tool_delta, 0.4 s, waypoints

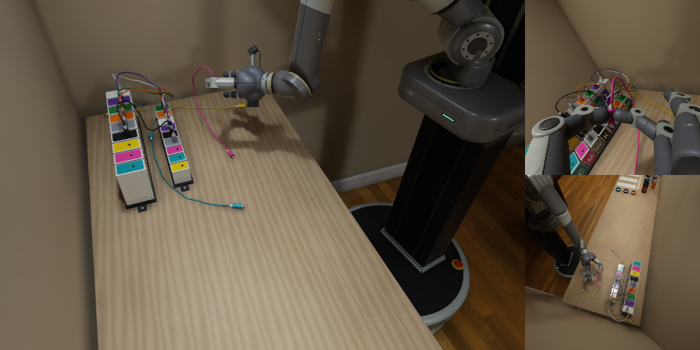R -151 619 1017, -90 22 37, 43 50 75, 4, tips 0 -17 156, 30 94 176, 0 11 159, -30 96 176. Base. Camera 813, 0 70 71, 100 0 0

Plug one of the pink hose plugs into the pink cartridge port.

R448445526512515498496t500519489i500500500m500467474r500499500 B500500500
